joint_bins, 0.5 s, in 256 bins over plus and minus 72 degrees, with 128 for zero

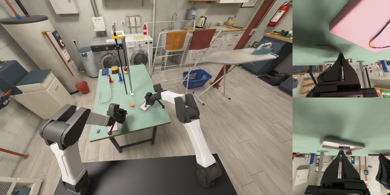R joints 17 59 65 18 53 -35, 604 -45 812, 30 72 -63, -92 40 2, 5. L joints 18 25 130 -18 81 -10, 460 151 798, 60 -35 -72, 52 85 2, 2. Camera 34 -5 1507, 68 -4 -73, -6 -100 0

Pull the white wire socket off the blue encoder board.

128 129 128 126 128 128 2 127 129 127 127 127 127 0
